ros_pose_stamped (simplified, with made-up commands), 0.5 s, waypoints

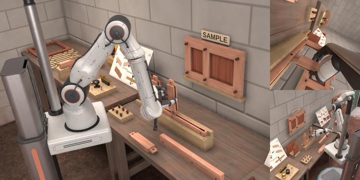R 557 120 208, 89 38 -25, -40 92 -2, 43, tips 21 34 176, 33 99 178, 9 98 178, -14 61 79, -31 60 72. Base. Camera 100 -1293 1044, 16 87 -46, 97 -23 -10
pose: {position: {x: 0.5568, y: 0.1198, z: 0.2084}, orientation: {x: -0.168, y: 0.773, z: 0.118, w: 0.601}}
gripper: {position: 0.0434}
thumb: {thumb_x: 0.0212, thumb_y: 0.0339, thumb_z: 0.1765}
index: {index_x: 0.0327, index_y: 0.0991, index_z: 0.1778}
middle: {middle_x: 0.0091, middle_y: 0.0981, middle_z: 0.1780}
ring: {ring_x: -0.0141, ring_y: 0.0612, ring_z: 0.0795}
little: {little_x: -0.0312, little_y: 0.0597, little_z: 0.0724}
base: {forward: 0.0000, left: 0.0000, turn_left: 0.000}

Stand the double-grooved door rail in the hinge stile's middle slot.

pose: {position: {x: 0.5561, y: 0.1197, z: 0.1940}, orientation: {x: -0.168, y: 0.774, z: 0.118, w: 0.599}}
gripper: {position: 0.0285}
thumb: {thumb_x: 0.0235, thumb_y: 0.0644, thumb_z: 0.1677}
index: {index_x: 0.0312, index_y: 0.0839, index_z: 0.1739}
middle: {middle_x: 0.0081, middle_y: 0.0840, middle_z: 0.1729}
ring: {ring_x: -0.0143, ring_y: 0.0616, ring_z: 0.0791}
little: {little_x: -0.0306, little_y: 0.0596, little_z: 0.0725}
base: {forward: 0.0000, left: 0.0001, turn_left: 0.000}
